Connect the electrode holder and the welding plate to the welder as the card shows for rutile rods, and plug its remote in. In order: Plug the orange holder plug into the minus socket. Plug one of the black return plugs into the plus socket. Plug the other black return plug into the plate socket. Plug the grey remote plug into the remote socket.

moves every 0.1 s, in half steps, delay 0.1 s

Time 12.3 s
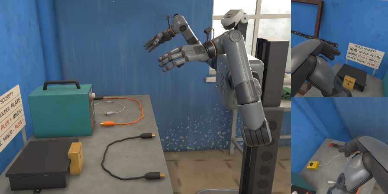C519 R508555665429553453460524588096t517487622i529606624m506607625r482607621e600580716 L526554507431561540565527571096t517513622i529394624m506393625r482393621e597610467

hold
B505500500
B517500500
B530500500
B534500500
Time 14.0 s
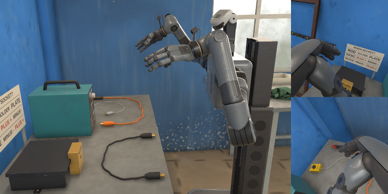C519 R495555666429553453460524588096t517487622i529606624m506607625r482607621e586580716 L512554508431560540565527571096t517513622i529394623m506393625r482393621e584610468

Rr500498500
Rr502475501
Rr505445485
Rr505440460
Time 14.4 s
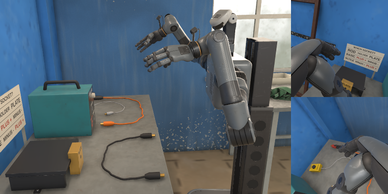C519 R495555666429553453460524588096t517487622i529606624m506607625r484581621e586580716 L512554508431560540565527571096t517513622i529394623m506393625r482393621e584610468

Rr503459446
Rr501484463
Rr500497485
Rr500500494
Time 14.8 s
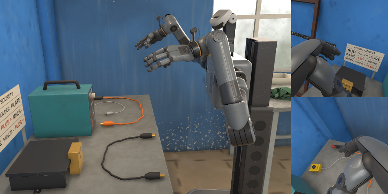C519 R495555666429553453460524588096t517487622i529606624m506607625r487540571e586580716 L512554508431561540565527571096t517513622i529394623m506393625r482393621e584610468

hold
R499500497497500501500
R496502491493498500500
R492506482484496500500e496504500
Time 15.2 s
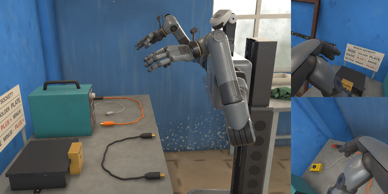C519 R495555665429552451459527587096t517487622i529606623m506607625r487540567e586581716 L512554508431561540565527571096t517513622i529394624m506393625r482393621e584610468

R488508472475496499500e496504500
R487508462469494498500e489508498
R487508455460492497500e486516496
R485508447449492496500e482520494
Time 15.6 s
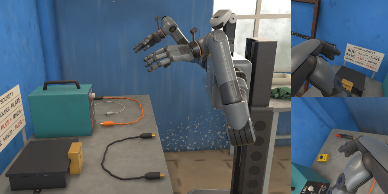C519 R492556658432541440456543579096t517487622i529606623m506607625r487540567e585581716 L512554508431561540565527571096t517513622i529394623m506393625r482393621e584610468

R484506440441494493500e481518493
R486504434433494488500e481520493
R487500427425494482500e476526493
R487494427417494475500e472524488
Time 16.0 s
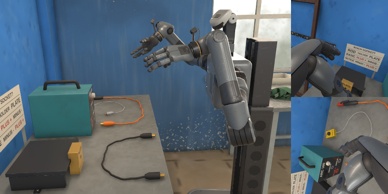C519 R489557644437513423458577548096t517487622i529606623m506607625r487540567e581585715 L512554508431561540565527571096t517513622i529394623m506393625r482393621e584610468

R486490429410496468500e473526487
R486488429405496461500e473528487
R484486433400496449500e468530484
R476484437396498437500e464530479
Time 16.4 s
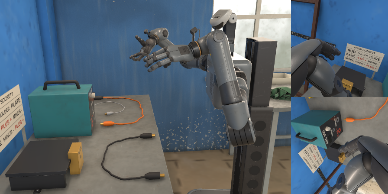C519 R485553628437475426482597483096t517487622i529606623m506607625r487540567e574591712 L512554508431561540565527571096t517513622i529394623m506393625r482393621e584610468

R471484443395498427500e465528480
R463492448393498417500e463528476
R456502453394498408500e462532471
R447512455393496398500e463530469
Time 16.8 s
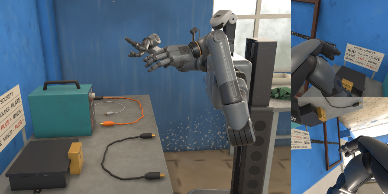C519 R477550617419467452529550418096t517487622i529606623m506607625r487540567e566596708 L512554508431561540565527571096t517513622i529394624m506393625r482393621e584610468

R440528456397496391500e460528465
R433546452398496385500e461526463
R431564448402498382500e462524462
R433586445407500378500
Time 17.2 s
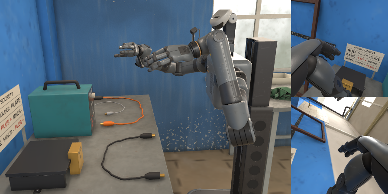C519 R463559607409509460530449419096t517487622i529606623m506607625r487540567e558602701 L512554508431561540565527571096t517513622i529394623m506393625r482393621e584610468

R435606441411504374500
R441618438417512377500e463516455
R446614445423524390500e465518452
R452588463434536411500e468520451
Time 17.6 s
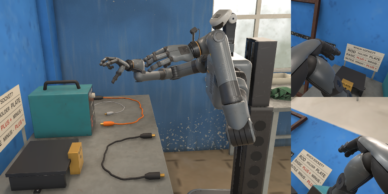C519 R449584594437552442456415472096t517487622i529606623m506607625r487540567e549606691 L512554508431561540565527571096t517513622i529394623m506393625r482393621e584610468

R459560479446544429500e473520452
R470550485453546442500e475518451
R478548490456548449500e477514452
R486552492458550452500e480514451
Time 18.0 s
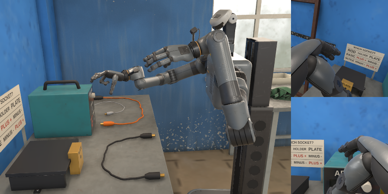C519 R441598589446555437418448524096t517487622i529606623m506607625r487540567e543610681 L512554508431561540565527571096t517513622i529394623m506393625r482393621e584610468

R495550493464550458500e483514450
R500554500468550463500e486518448
R495584525472556461500m500493502e500540444
R494576543474556466500e511556437
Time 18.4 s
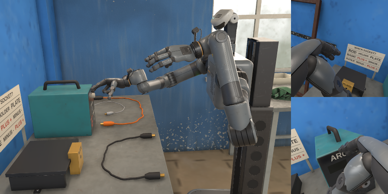C519 R441610587440556443424484563096t517487622i529606623m506609624r487540567e539613670 L513554507431560540564527572096t517513622i529394623m506393625r482393621e584610468

R504564544480552470500m500499500e518554437 L496498507
R517566538484548472500e523552437
R523564532488544472500e524544440 L506498494
R525566529490540473500e522536443 L501500498
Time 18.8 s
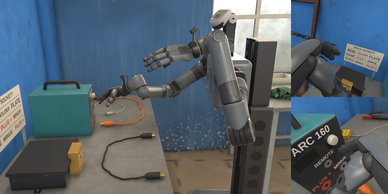C519 R442625597434562458453509588096t517487622i529606624m506607625r487540567e543625657 L512554508431560540565527571096t517513622i529394623m506393625r482393621e583610468

R528562528494536475500e522530450
R530556524495530476500e520524458
R529546517496526479500e518518464
R527536513497522485500e514514471
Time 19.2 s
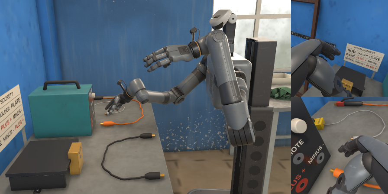C519 R449639603438573471481522596096t517487622i529606623m506607624r487540567e549633645 L512554508431561540565527571096t517513622i529394623m506393625r482393621e583610468

R523528509498516487500e512510479
R515520506499510490500e509506484
R507512504
hold
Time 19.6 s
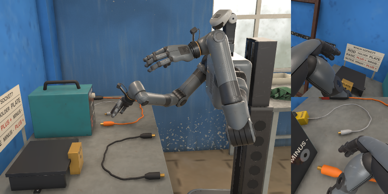C519 R453644604441577476491524597096t517487622i529606623m506607624r487540567e551635641 L512554508431561540565527571096t517513622i529394623m506393625r482393621e584610468

hold
Rt500501500m500499500
R495506501504500500500t500506502i499494501m500494500
R487516502513502501500t500511502i499489501m500488500
R477528503522500501500t500514501i499489501m500488500
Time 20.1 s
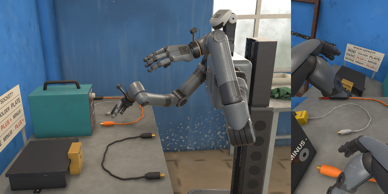C519 R453645604441577477491522597096t517488622i529605624m506606624r487540567e550634641 L512554508431561540565527571096t517513622i529394623m506393625r482393621e584610468

R469538505529500503500t500511500i499488500m500488500
R471540506526500503500t500509499i499488500m500488500
R475540504517500503500t500511500i499489500m500488500
R483536502509500501500t500514500i499489500m500488500
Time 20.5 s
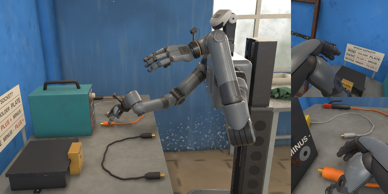C519 R447653606440579492491504600070t517503624i527589625m506590624r487540567e547631639 L512554508431561540565527571096t517513622i529394623m506393625r482393621e584610468

R490530501t500502500i500500499m500499500
R496524500t500514499i500493499m500494499r500500499
R498524499t502532492i499484497m500485497r500500497
R499524502t505551481i498473494m500475493
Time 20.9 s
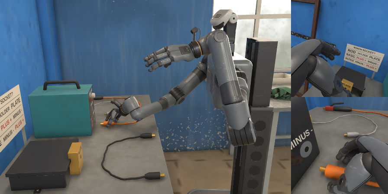C519 R444657607438579496492498600048t517516623i527579624m506582623r487540566e546630637 L513554508431560540565527571096t517513622i529394623m506393625r482393621e584610468

R500524500t506547477i498474493m500471492r500500497
Rt499482504i500504502m500503504r500500502
Rt498478505i500505502m500504505r500500503
Rt498475504i500506502m500505505
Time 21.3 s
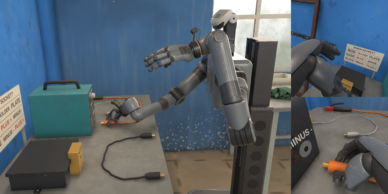C519 R444658607438579496492498600021t518535620i526572624m506572621r487540564e546630637 L513554508431560540565527571096t517513622i529394623m506393625r482393621e584610468

R499518502t499487502i500504501m500506505
R500514504t500499500i500500499m500506505
R501512510t500505499i500499499m500506504
R501508514m500507503
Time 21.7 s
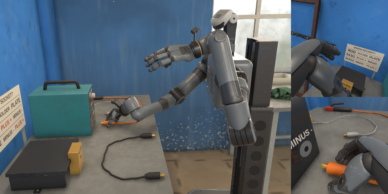C519 R445657606439579496491498600045t516513624i526577625m506573624r487540567e546630637 L513554508431560540565527571096t517513622i529394623m506393625r482393621e584610468

R503510518m500509503
R504510516498502499500t500501500
R504510514m500510503 L498500503
hold
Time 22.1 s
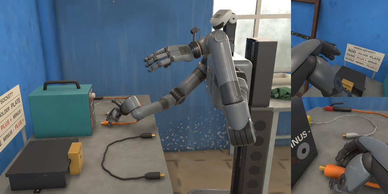C519 R445657608439579495491499600040t517518623i526576624m506574625r487540567e547631639 L512554508431560540565527571096t517513622i529394623m506393625r482393621e584610468

Rm500509502
hold
Rt500503500i500498500m500499501
R500504504t500505500i500496500m500494499
R500498504t500505500i500496500m500493499 L497500501
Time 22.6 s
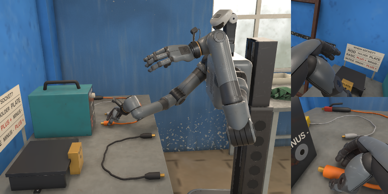C519 R445657609438579496492499600040t517518624i526576624m506575626r487540567e547631639 L512554508431560540565527571096t517513622i529394623m506393625r482393621e584610468

Rt500499500i500496500m500492499
Rt500498500i500496500m500494499
Ri500496500m500495500
Ri500496500m500495500
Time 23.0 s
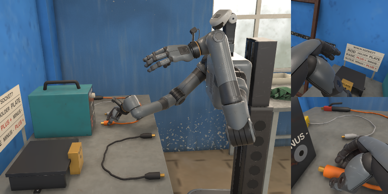C519 R445656610439579496492500600032t517520624i526571624m506566625r487540567e547631640 L512554508431561540565527571096t517513622i529394623m506393625r482393621e583610468

Ri500496500m500495500
Ri500496500m500495500
Ri500496500m500495500
Ri500496500m500499500
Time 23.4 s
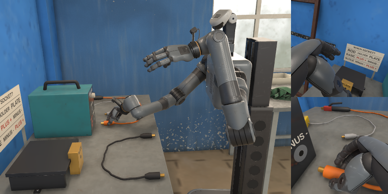C519 R445656610439579495492500600028t517518624i525565624m506560625r487540567e547631640 L512554508431561540565527571096t517513622i529394623m506393625r482393621e584610468

Ri500496500m500501500
Ri500496500
Ri500496500
Ri500496500
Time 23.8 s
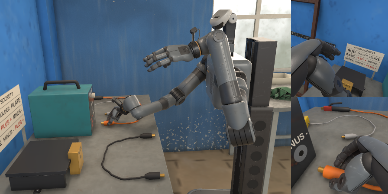C519 R445656610439579495492500600026t517518624i525561625m506561625r487540567e547631640 L512554508431561540565527571096t517513622i529394623m506393625r482393621e584610468

Ri500495500
Rt500504500i500499500m500498499
Rt501521496i499493497m500491496r500500498
Rt503533491i499488494m500486493r500500497
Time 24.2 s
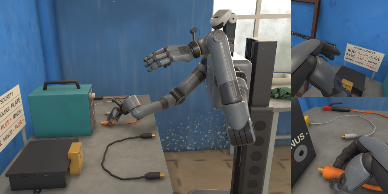C519 R445656610439579495492500600024t517518624i524558625m506561625r487540567e547631640 L512554508431561540565527571096t517513622i529394623m506393625r482393621e584610468

R500500500t504540486i499482492m500482491
R499496502496500500500t505540484i498481491m500481490r500500497
R499490502493500500500t505542483i498478491m500478489r500500497e495498509
R495482501488502500500t505543481i498478490m500477488
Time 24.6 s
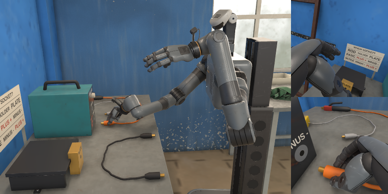C519 R445656609439579494492502600019t517523623i524557624m506560624r487540563e547631641 L512554508431561540565527571096t517513622i529394623m506393625r482393621e584610468

R492476502481502501500t505542482r500500497
R490472501474502501500t506543481
R489474503469502501500t507548477i498476488m500475485r500500497
R489478503472502500500t508552472i498474486m500472483r500501498
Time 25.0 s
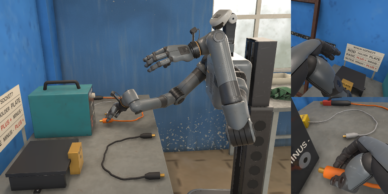C519 R443650609438577482493518598018t516523624i524556624m506559625r487540560e547631641 L512554508431561540565527571096t517513622i529394623m506393625r482393621e584610468

R492484502477502500500t509553470i498473485m500471482r500501498
R493488500483502502500
R496494500490502501500t509552471r500501499
hold
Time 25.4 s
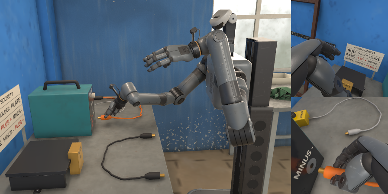C519 R441647609438572471495533594017t516524623i524556624m506560625r487541558e547631641 L512554508431561540565527571096t517513622i529394623m506393625r482393621e584610468

hold
hold
R495496501500502500500
R485494503500506500500
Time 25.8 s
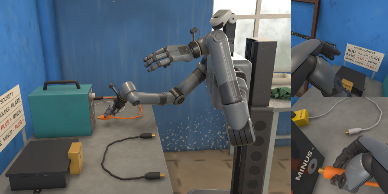C519 R441647609437572470495534594017t515524623i524556624m506560625r487542557e547631641 L512554508431561540565527571096t517513622i529394623m506393625r482393621e584610468

R480496502499506497500
R478496501499504497500
R478496501500502500500
R481498501
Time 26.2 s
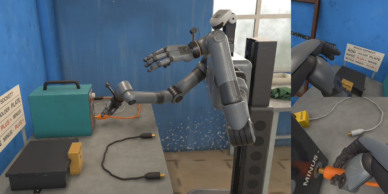C519 R436646610437573473499534594017t515524623i524556624m506560625r487542557e544628639 L512554508431561540565527571096t517513622i529394623m506393625r482393621e584610468

R484500500
R485500498
Rt512552471i498474486m500470481r500501499
hold
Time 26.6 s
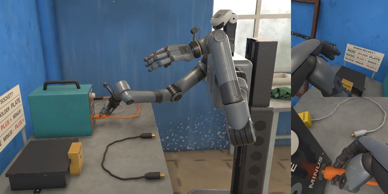C519 R434646610437573473499534594017t514524623i524555624m506560625r487542557e542625638 L512554508431560540565527571096t517513622i529394623m506393625r482393621e584610468

hold
hold
R490500497501504498500
R482500494499510497500
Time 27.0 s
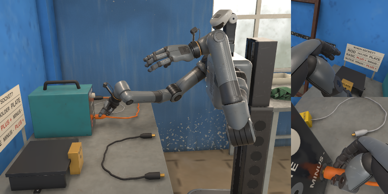C519 R434646610437573473499534594017t515524623i524555624m506560625r486543556e542625638 L512554508431560540565527571096t517513622i529394623m506393625r482393621e584610468

R479500492499510497500
R475502492501510498500t510553471m500472483
R470502492501510498500e477460480
R466502491499508497500e475456483
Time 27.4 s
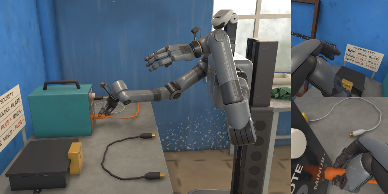C519 R433645609437575478508534594017t511525623i524555624m506561625r486543556e539621634 L513554509431560540565528571096t517513622i529394623m506393625r482393621e583610468

R473502491 L492504498
R478502490
hold
hold
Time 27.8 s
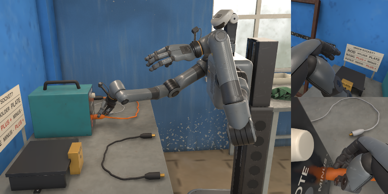C519 R431645609438576480512534593016t508526622i524554624m506562626r486543556e537616632 L513554509431560540565528571096t517513622i529394623m506393625r482393621e583610468

R486502492
R493500496499500502500
R499500497500500500500
R505498499 L495502497
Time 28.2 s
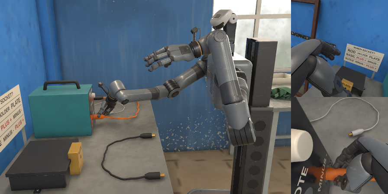C519 R431646609438576480512534593016t509526622i524554624m506562626r486543556e537617633 L512554508431560540565527571096t517513622i529394623m506393625r482393621e584610468

R506498501
L500500500
R504498500
L501498503
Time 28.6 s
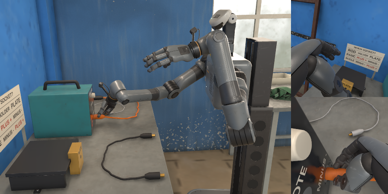C519 R432646609438576480511534594016t510525623i524554624m506562626r486543556e538619634 L512554508431561539565527571096t517513622i529394623m506393625r482393621e584610468

R504498500
Rt510543481i499482491m500476488
R502498501t503515497i499494498m500491497
Rt500499500i500501500m500501500
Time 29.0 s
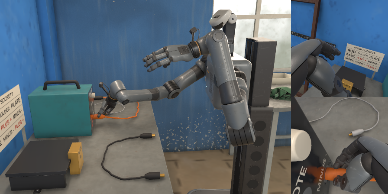C519 R432645610438576480511534594017t509525623i524554624m506562626r486543556e538619634 L512554508431561540565527571096t517513622i529394623m506393625r482393621e584610468

R500500500i500501500 L503500499
R501500498t501499500i500502500m500502500
R502500497t501499500i500503500m500502500 L503500499
R501500498t502497500i501508500m500505499r500499502
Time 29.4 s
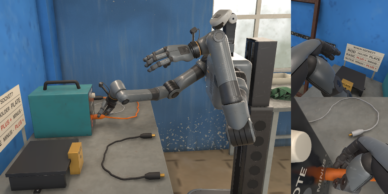C519 R432645610438576480511534593022t509522623i524556624m506565627r486543556e538618634 L512554508431561540565527571096t517513622i529394623m506393625r482393621e584610468

Rt504494500i502517500m500510498r500499505
Rt505491500i502521500m500513498r500497507
Rt505490500i502519500m500514499r500498507
Rt503494501i501511501m500509500r500499505
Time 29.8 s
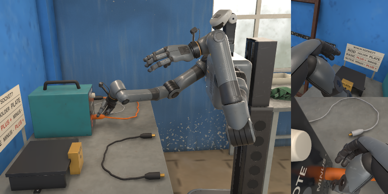C519 R432645610438576480511534593043t514515623i526574624m506576625r487541562e538618634 L512554508431561540565527571096t517513622i529394623m506393625r482393621e584610468

Rr500500503
Rt501500500m500501500r500500502
Rt501501500
Lr500502500
Lr502520501
Lr504551488
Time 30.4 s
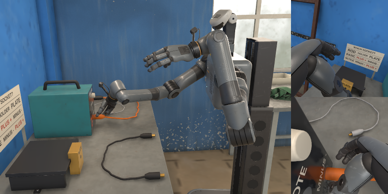C519 R432645609438576480511534593054t517511624i527582625m506582625r487540566e538618634 L512554508431561540565527571096t517513622i529394623m506393625r482394621e584610468

Lr505563459
Lr503546449
hold
hold
